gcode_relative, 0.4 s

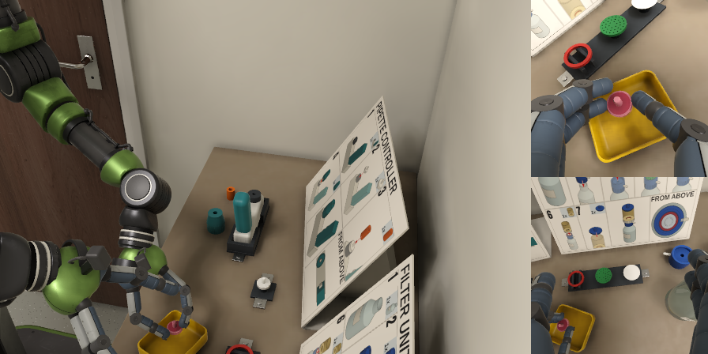R 557 -221 245, 76 0 -65, 0 -100 0, 126, tips 0 -75 146, 12 74 147, -12 74 147. L 517 -77 62, 64 -44 -63, -70 -68 -24, 20, tips 0 20 145, 12 -15 146, -12 -19 147. Base. Camera 809 -611 828, -19 77 -60, 97 25 1

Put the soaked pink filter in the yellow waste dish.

T2 G91 G1 X-5.2 Y-3.3 Z-19.8 A0.0 B0.0 C-0.5 S4.6
